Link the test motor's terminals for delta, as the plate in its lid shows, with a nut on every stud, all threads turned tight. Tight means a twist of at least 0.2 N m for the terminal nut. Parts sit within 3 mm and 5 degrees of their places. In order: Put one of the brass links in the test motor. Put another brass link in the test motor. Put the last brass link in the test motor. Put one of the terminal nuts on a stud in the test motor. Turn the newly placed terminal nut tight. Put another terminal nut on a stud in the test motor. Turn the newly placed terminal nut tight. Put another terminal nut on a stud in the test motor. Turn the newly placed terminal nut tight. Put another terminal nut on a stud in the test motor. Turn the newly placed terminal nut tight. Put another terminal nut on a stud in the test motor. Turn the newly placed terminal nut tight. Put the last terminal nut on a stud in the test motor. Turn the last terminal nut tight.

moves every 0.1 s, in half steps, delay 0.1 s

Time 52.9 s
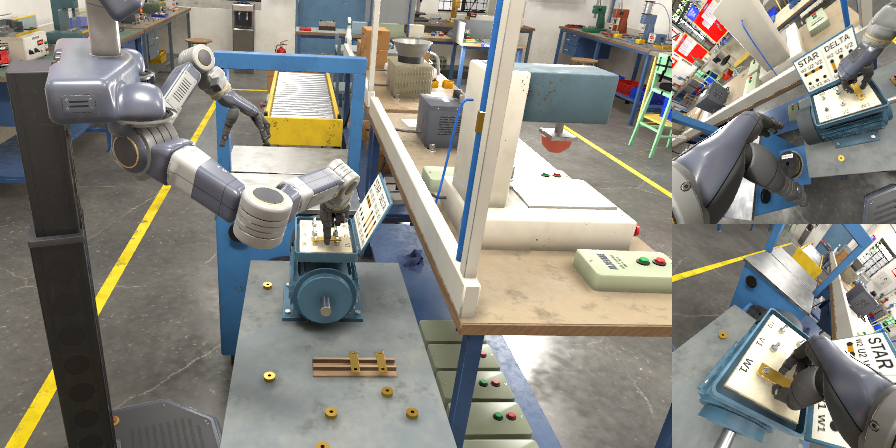C525 R503663576499600503494497600008t515529625i516561626m507544569r490541561l478540555e473607480 L445614613500600500407500462096t515512623i521394624m504394625r487393622l472396602e397604547

Rt500501500i500499500
Rt500499500i500501500
Rt500498500i500502500
Rt500496500i500503500
Rt500496500i500504500
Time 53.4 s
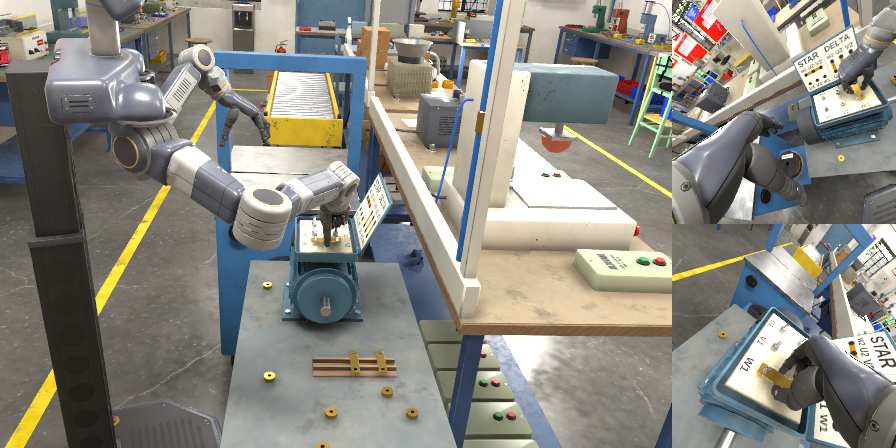C525 R503664576499600503494497600010t515528625i516562626m507544569r490541561l478540555e473608480 L445614613500600500407500462096t515512623i521394624m504394625r487393622l472396602e397604547

Ri500506500m500500502r500500502l500500502
Ri499505500l501499503
Rm500500502
Rm500500502r500500502l501499502
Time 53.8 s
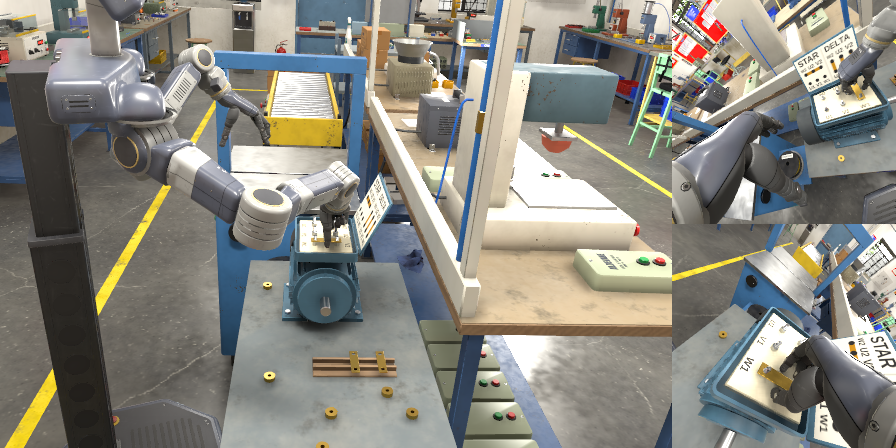C525 R503664576499600503494497600016t515525625i516568626m507544570r490541563l478540557e473608480 L445614613500600500407500462096t515512623i521394624m504394625r487393622l472396602e397604547

Rm500500502r500500502l500500502
Rm500500502
Rm500500502r500499501
Rr500499501
hold
R497496501t500498500i500502500
R498478499
R499458493500506500500
